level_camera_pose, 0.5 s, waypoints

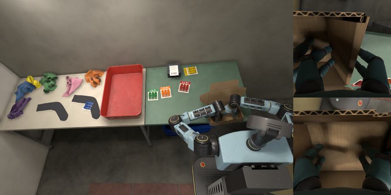R 441 1374 609, 0 100 1, -99 0 -11, 92, tips 18 -54 131, 19 54 131, -19 53 131, -19 -54 131. L 308 1352 606, -6 97 21, -99 -4 -12, 49, tips 18 33 131, 19 -32 131, -19 -27 131, -19 32 131. Base. Camera 1390, -13 85 51, 99 15 0
R610843402500600501401500489092t500500500i500500500m500500500r500500500 L577838401494597521401496488049t500500500i500500500m500500500r500500500 B500500500

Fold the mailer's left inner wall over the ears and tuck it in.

R610847402500600500401500490092t499501500i500501500m500503500r500501500 L575840404494593535401498488016t500490499i500514498m500512498r500488498
